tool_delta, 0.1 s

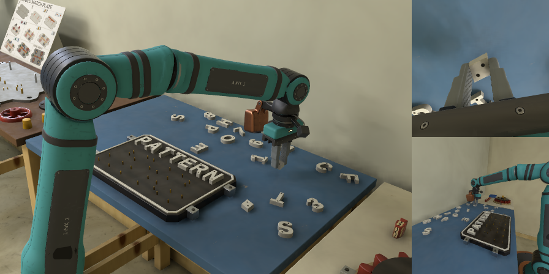R 230 606 1078, 0 100 0, -79 0 -61, 24. Camera 652, 2 44 90, 100 -4 0

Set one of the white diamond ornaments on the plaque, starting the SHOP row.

R467532477500500510490
